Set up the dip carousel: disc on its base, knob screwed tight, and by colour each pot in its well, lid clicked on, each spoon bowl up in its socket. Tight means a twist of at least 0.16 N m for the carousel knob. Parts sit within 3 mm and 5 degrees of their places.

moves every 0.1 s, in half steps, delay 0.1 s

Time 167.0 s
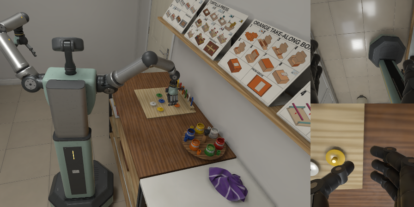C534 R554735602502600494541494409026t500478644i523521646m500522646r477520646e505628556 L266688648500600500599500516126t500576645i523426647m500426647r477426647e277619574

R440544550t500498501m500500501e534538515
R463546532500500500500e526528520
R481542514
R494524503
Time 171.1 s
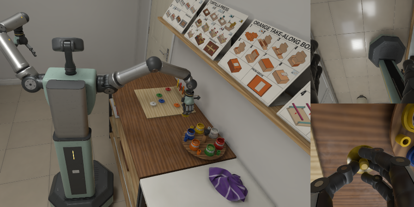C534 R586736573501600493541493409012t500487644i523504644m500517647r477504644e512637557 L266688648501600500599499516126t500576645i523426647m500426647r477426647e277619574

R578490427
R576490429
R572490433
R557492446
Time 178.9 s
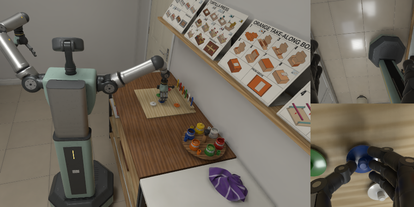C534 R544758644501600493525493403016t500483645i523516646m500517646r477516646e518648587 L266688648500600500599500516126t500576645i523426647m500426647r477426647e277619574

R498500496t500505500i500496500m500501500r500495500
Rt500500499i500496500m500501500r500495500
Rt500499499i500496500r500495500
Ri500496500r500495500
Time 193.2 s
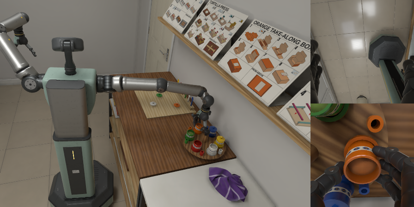C534 R609747552498600502464498593048t500467645i523524646m500532647r477520647e529677565 L266688648501600500599499516126t500576645i523426647m500426647r477426647e277619574

R506500497500504498500
R502500498
hold
hold
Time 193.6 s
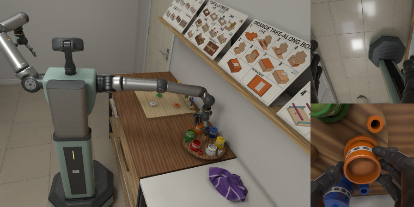C534 R610747552498600501468498595048t500467645i523524646m500532647r477520647e529678566 L266688648501600500599499516126t500576645i523426647m500426647r477426647e277619574

Rt500511498i500493499m500493499r500495499
R502498498t500499500i500499500m500499500r500499500
Ri500501500m500501500r500501500
hold
R502494496t500500499i500501500m500501500r500501500
R500486496t500499500i500501500m500501500r500501500
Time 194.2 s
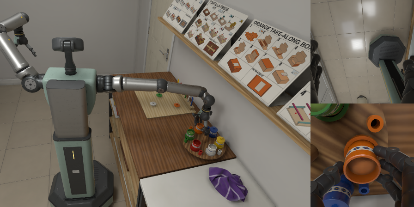C534 R611747552499600501468498595051t500465645i523526647m500534647r477522647e529678566 L266688648501600500599499516126t500576645i523426647m500426647r477426647e277619574

R500462498t500495500i500505500m500505500r500506500
R498444500t500491500i500513499m500508499r500513499
R491450509t500491500i500517499m500508500r500516500e499474506
R484468526t500495500i500511500m500504500r500513500e497476514
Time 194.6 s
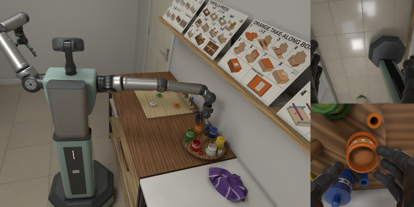C534 R611740552499600501468499595060t500461645i523532647m500538647r477527647e529676567 L266687648500600500599500516126t500576645i523426647m500426647r477426647e277619574

R477480550502498502500t500499500i500504500m500501500e499490530
R470488569t500502500i500497500m500498500r500497500
R472492565t500506500i500493500m500495500r500491500
R476496548502498500500t500509500i500490500m500491500r500488500
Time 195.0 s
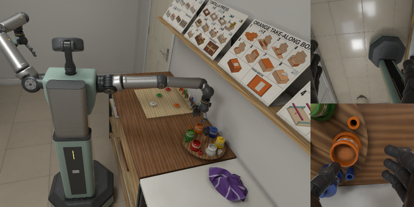C534 R607735562499600502467498594067t500456645i523541646m500541647r477539647e529673573 L266688648500600500599500516126t500576645i523426647m500426647r477426647e277619574

R479496538t500511500i500489500m500489500r500488500
R477498534502500502500t500512500i500489500m500489500r500495500e494474505
R474500547502500504500t500512500i500489500m500489500r500495500e489432465
R468496571502498502500t500510500i500495500m500495500r500496500e483418445
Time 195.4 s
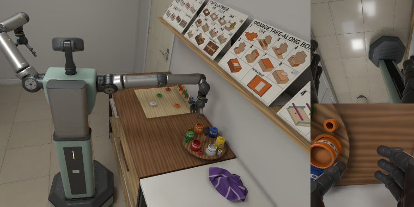C534 R603735572499600502466497594046t500467645i523529647m500530647r477526647e528672577 L266688648500600500599500516126t500576645i523426647m500426647r477426647e277619574

R462492586502496500500t500505500i500496500m500495500e484438453
R460492592502496500500i500499500m500498500e483452473
R462498592502496500500t500507498i500495499m500495499r500495499e486460495
R460500592t500501500i500500501m500499500r500499500e485464509
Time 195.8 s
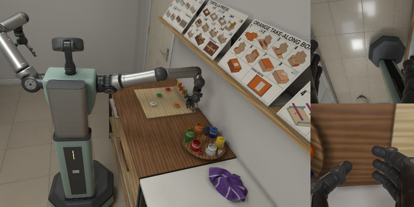C534 R595734590498600503464496593031t500475645i523523646m500523647r477522647e525657568 L266688648501600500599499516126t500576645i523426647m500426647r477426647e277619574

R460500592502498502500t500506498i500497499m500497499r500497499e484470520
R460500590504496502500t500499501i500501500m500500501r500501500e488476527
R460502590m500500501
R460510588504498500500m500501500
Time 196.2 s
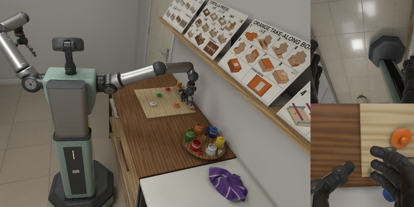C534 R587735611497600504462495592024t500479644i523521646m500521646r477520646e522650573 L266688648500600500599500516126t500576645i523426647m500426647r477426647e277619574

R463524582
R469536573502496502500r500501500
R475544555
R487544529
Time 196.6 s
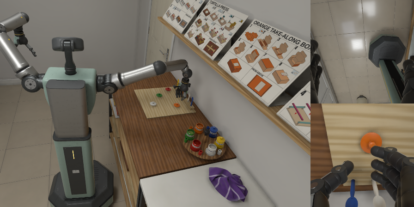C534 R579740629497600505460494592027t500477645i523522646m500522646r477521646e523653580 L266688648500600500599500516126t500576645i523426647m500426647r477426647e277619574

R493530511
R496512498
R498500496
hold
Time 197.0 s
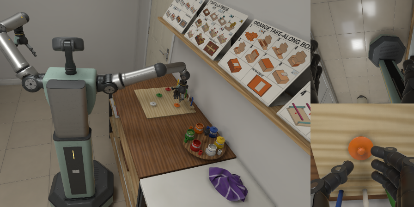C534 R578747634497600505460494591027t500477645i523522646m500522646r477521646e524657581 L266687648500600500599500516126t500576645i523426647m500426647r477426647e277619574

hold
R496512498
R492526497t500502500i500499500m500499500r500499500
R492538497t500505500i500496500m500495500r500496500
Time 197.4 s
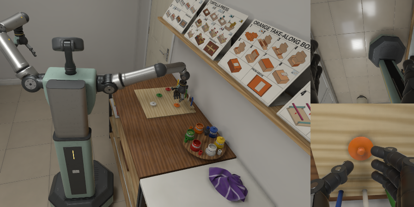C534 R577748634497600505460494591027t500477645i523522646m500522646r477521646e524658581 L266688648501600500599499516126t500576645i523426647m500426647r477426647e277619574

R496540496t500505500
R496534496t500505500i500496500m500495500r500496500
R498524496t500505500i500496500m500495500r500496500
Rt500505500i500496500m500495500r500496500
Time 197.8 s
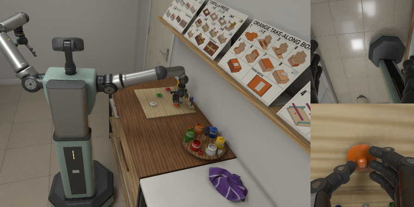C534 R576757634496600505460494591018t500482645i523518646m500517646r477518646e526662580 L266688648500600500599499516126t500576645i523426647m500426647r477426647e277619574

R498500498t500503500i500496500m500498500r500496500
Rt500499500i500496501m500500499r500496501
Ri500496500r500496500
Ri500495500r500495500
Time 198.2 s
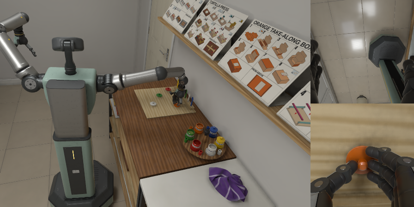C534 R576758634497600505460494591014t500484645i523514647m500516647r477513647e526663580 L266688648501600500599499516126t500576645i523426647m500426647r477426647e277619574

Ri500494500r500494500
Ri500495500m500501500r500495500
Ri500495500r500495500
Rt500504499i500499499m500499500r500499499
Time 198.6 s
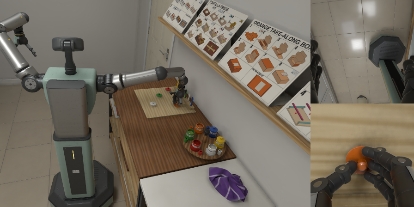C534 R576758634497600505460494591015t500483645i523508647m500516646r477507647e526663580 L266688648501600500599499516126t500576645i523426647m500426647r477426647e277619574

Rt500507497i500499498m500497499r500498498
Rt500510496i500498498m500495499r500498498
hold
R500494498m500494498
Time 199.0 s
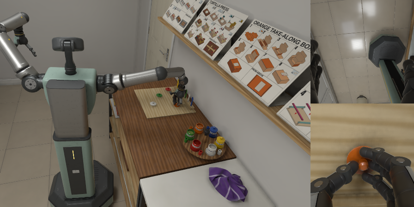C534 R576758634496600505460494591013t500486644i523505645m500517646r477504645e526663580 L266688648500600500599500516126t500576645i523426647m500426647r477426647e277619574

R500480496t500506498m500493498r500499500
R501462488i500499500
R509444467
R519434444m500492498r500499500
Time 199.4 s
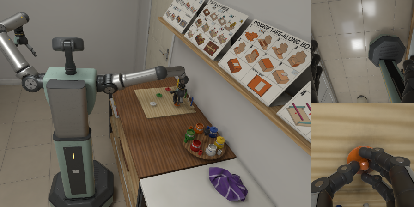C534 R577755633497600505460494591012t500487644i523504645m500517647r477503645e525661579 L266688648500600500599500516126t500576645i523426647m500426647r477426647e277619574

R527440425i500499500
R532454415
R536464408
R536470408
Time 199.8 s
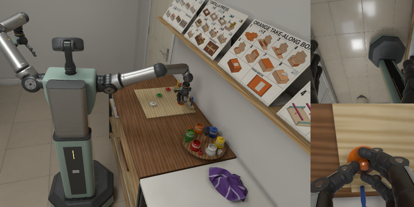C534 R582743618497600506460493591012t500487644i523503645m500517647r477502645e523653572 L266688648501600500599499516126t500576645i523426647m500426647r477426647e277619574

R536476406500500498500
R535480402
R535484402m500491497r500499500
R535486402498500500500
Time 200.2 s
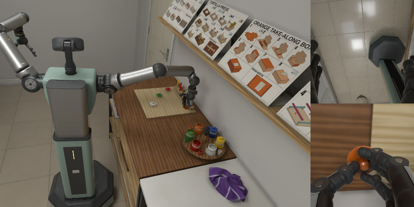C534 R591738598497600506460493591012t500487644i523503645m500517647r477502645e522651565 L266688648501600500599499516126t500576645i523426647m500426647r477426647e277619574

R535488404
R538490406
R537490404
R535490404
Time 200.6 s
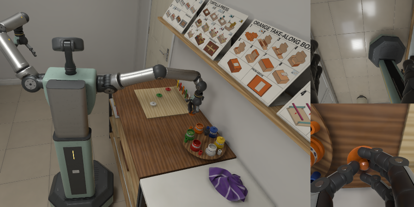C534 R599735577497600506460494591012t500487644i523503645m500517647r477502645e523653564 L266688648501600500599499516126t500576645i523426647m500426647r477426647e277619574

R534490407
R532492413
R526494429
R518494452
